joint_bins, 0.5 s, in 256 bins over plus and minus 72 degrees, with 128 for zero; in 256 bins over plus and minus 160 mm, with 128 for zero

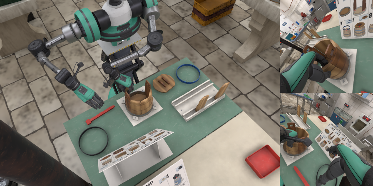R joints -46 72 55 119 98 -67 -9, 371 -369 300, -7 15 -99, 91 42 0, 96, tips 15 -12 123, 21 106 124, 4 106 125, -13 107 122, -28 104 102. L joints 73 -18 -97 77 51 -113 139, 341 -156 160, -1 0 -100, -68 -73 1, 9, tips 15 -35 124, 23 -58 125, 7 -59 124, -10 -43 56, -22 -42 51. Torso joints 406. Base. Camera 1041 -443 1287, -48 26 -84, 53 85 -3

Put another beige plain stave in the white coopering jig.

128 128 128 128 128 128 128 255 128 128 128 128 128 128 128 128 128 128 128 128 128 128 128 129 128 127 129 130 129 129 29 127 139 131 129 122 130 129 123 130 128 128 128 128 128 128 129 128 128 128
